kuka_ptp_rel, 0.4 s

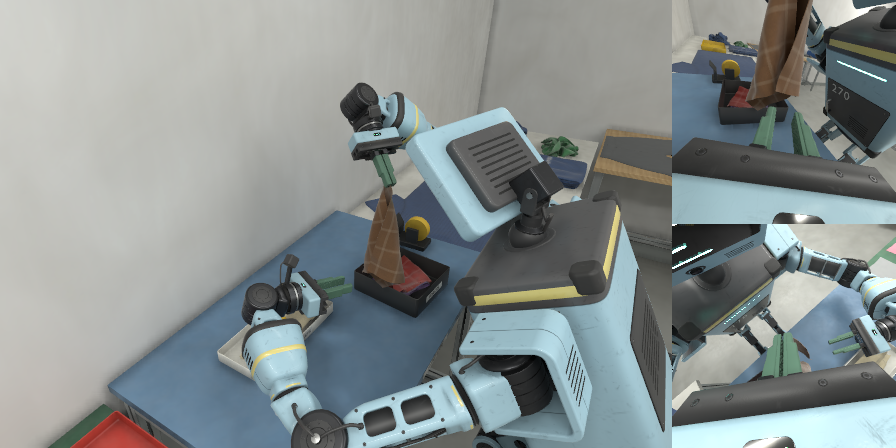R joints 145 6 -73 50 153 -115 -71, 436 5 400, -63 41 -66, 54 84 1, 2. L joints 91 42 -49 88 147 -85 -71, 478 133 174, -44 -89 -14, -89 45 0, 24. Torso joints 363. Base. Camera 37 838 821, 47 -72 -50, -84 -54 -1

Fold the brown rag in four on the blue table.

R: GRIP(0.0)
L: PTP_REL {A1 4.08, A2 -7.25, A3 -1.72, A4 -7.41, A5 -0.53, A6 -8.51, A7 -1.16}
